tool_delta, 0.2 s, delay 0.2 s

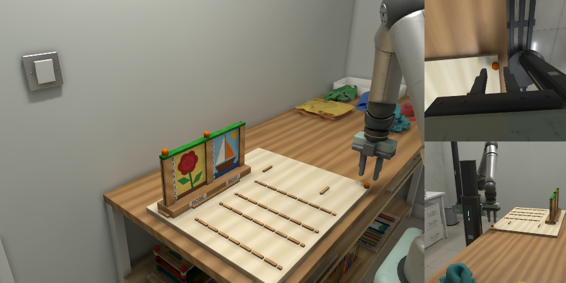R 471 525 927, 0 100 0, 73 0 -69, 32. Base. Camera 593, -1 40 92, 100 2 0

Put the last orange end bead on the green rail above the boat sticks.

R500501533 B500500500
